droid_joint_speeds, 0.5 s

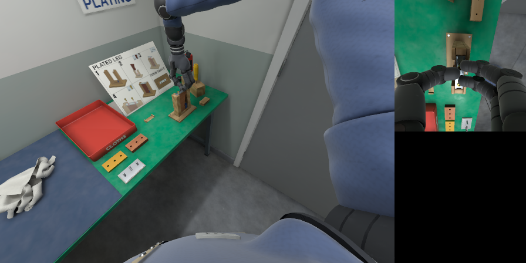R joints 116 18 -119 89 -73 25 -64, 829 -66 164, -3 -4 -100, -74 -67 5, 0, tips 0 -12 159, 15 9 160, -15 7 160. Torso joints 607. Base. Camera 134 -18 619, 64 -12 -76, -18 -98 0

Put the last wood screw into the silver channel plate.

[-0.02, 0.00, 0.00, 0.00, 0.01, -0.02, 0.00, 1.00, 0.000, -0.005, 0.002, 0.000, 0.007, 0.003, 0.000, 0.000, 0.000, 0.000, 0.000, 0.000, 0.000]
